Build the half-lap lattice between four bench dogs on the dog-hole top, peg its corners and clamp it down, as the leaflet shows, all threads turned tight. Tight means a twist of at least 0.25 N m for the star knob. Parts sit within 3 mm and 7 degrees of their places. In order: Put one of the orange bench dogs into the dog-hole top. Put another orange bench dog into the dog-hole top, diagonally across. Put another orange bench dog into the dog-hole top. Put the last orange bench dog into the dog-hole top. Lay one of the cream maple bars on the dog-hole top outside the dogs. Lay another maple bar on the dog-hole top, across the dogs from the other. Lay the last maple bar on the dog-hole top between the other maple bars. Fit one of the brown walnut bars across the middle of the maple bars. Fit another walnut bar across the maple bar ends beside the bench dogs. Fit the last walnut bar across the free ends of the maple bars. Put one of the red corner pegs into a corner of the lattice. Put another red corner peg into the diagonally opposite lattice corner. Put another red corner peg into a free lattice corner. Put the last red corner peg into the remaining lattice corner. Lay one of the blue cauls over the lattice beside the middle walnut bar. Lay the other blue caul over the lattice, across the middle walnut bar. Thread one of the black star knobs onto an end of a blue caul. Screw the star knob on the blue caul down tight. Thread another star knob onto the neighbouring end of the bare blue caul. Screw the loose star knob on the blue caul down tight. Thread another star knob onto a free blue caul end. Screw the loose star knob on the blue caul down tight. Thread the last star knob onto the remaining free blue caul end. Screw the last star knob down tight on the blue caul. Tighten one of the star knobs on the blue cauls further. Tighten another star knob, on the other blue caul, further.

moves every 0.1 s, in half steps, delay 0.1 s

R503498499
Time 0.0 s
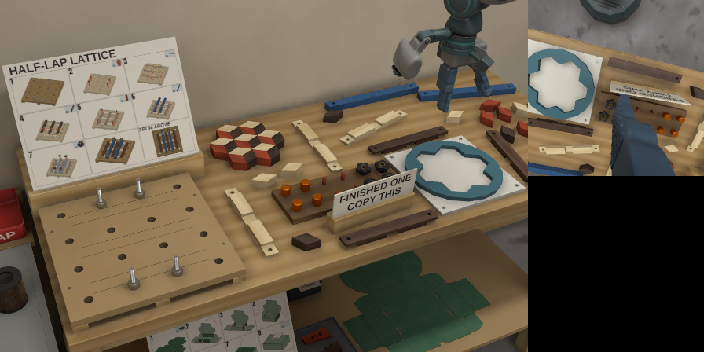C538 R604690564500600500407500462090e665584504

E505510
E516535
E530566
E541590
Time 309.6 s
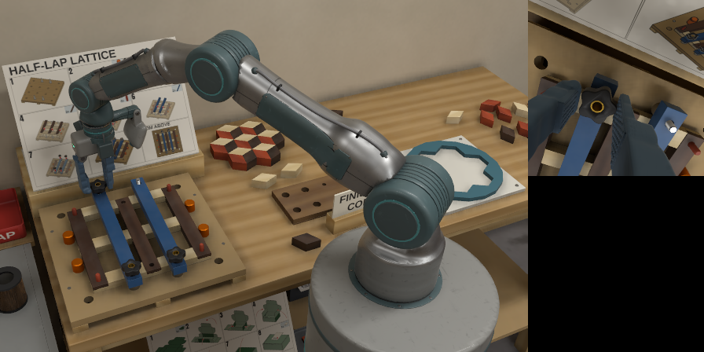C538 R411747560500600500586501552039e486641517

R505500478500612500500
R501500478498612500500
R498500478498610500500
R494500481498610500500
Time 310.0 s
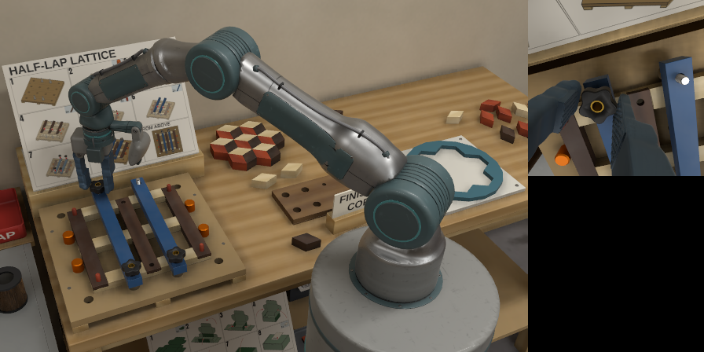C538 R412747557500600500598500479039e486639515

R490500482498610501500
R487500485500610503500
R484500488499612501500
R482500491499612502500
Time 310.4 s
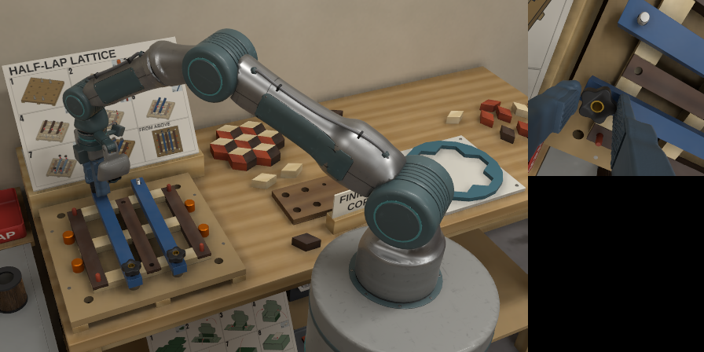C538 R410747553500600500551500414039e485639513

R480500495499610502500
R482500500500610502500
R482500504500610504500
R484500509501610504500
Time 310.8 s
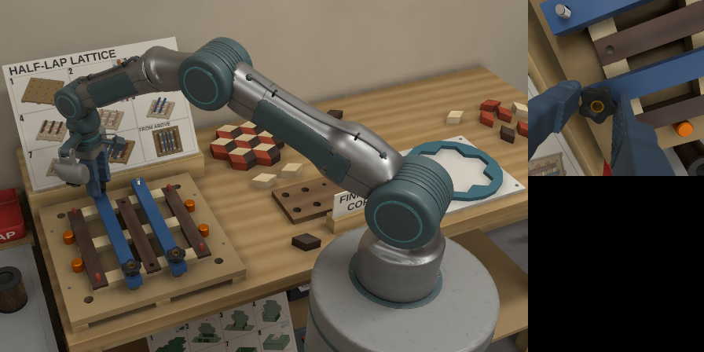C538 R406747553501600500471500404039e483644513

R486500512501610502500
R489500515501610502500
R492500517502610501500
R496500518502604501500
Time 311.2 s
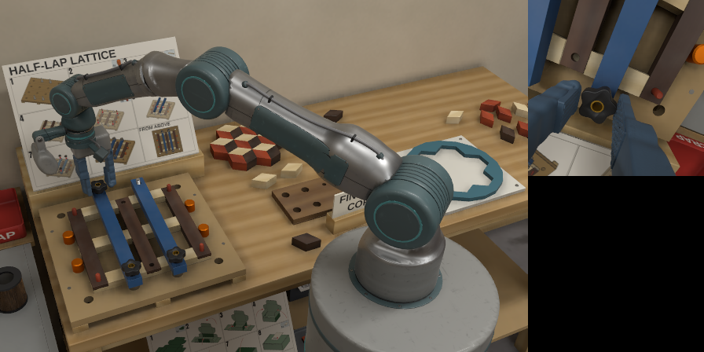C538 R403747555500600499410500456040e482649514

R499500512502566500500
R500500504
R500500500502502502500
hold
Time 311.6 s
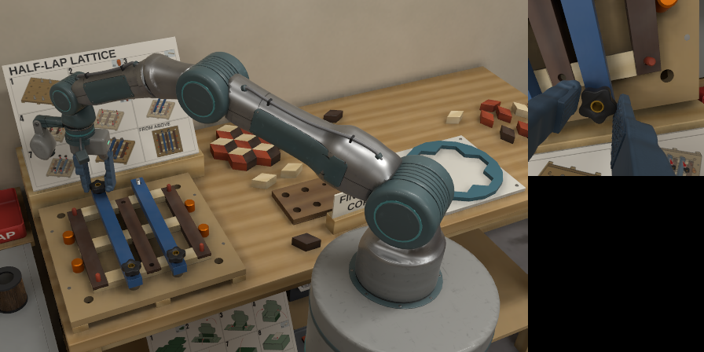C538 R402747558500600499400500504040e481652516

hold
R500498500500500502510
R500498498500492502507
R502496490502450502500
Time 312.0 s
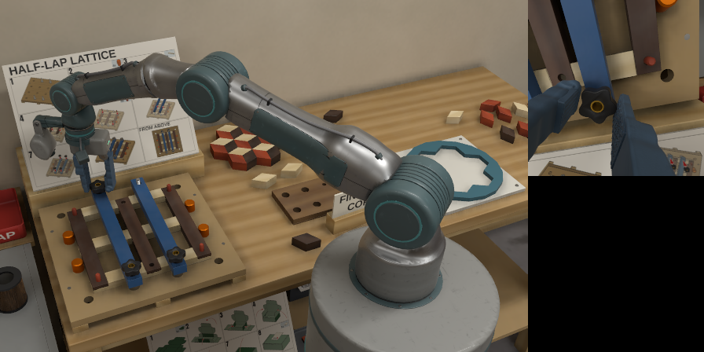C538 R402747558500600499400500504040e482651515

R503496482502406500500
R508494479500386500500
R515494480500384500500
R520496482500384500500
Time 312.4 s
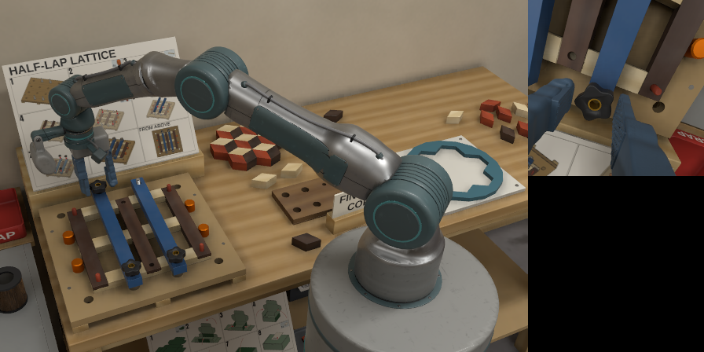C538 R402747554500600500419500441047e482648514

R521496486500384500500
R523498491500384500500
R524496496500382500500
R525496502500382498500
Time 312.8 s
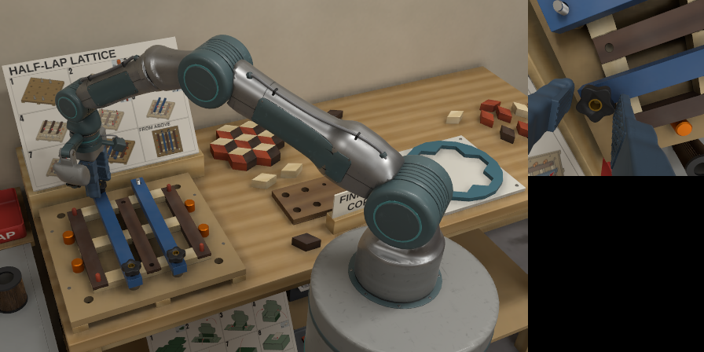C538 R407747552499600500493500400047e484642513

R524496505500384498500
R523498508500384500500
R520496513500384500500
R517496517500384500500
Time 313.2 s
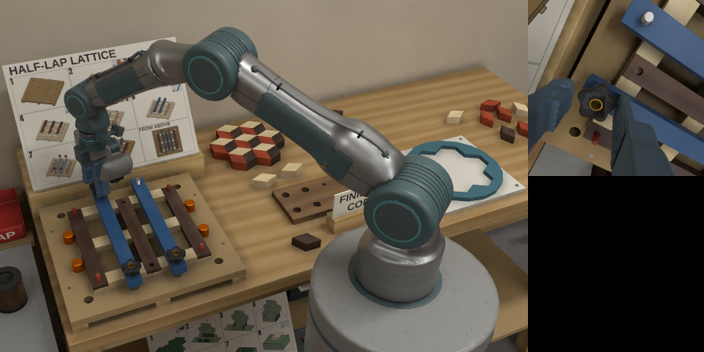C538 R411747554499600500572500431047e486638513

R510496520500384500500
R506496522502384499500
R502496520502384500500
R498498518500384500500
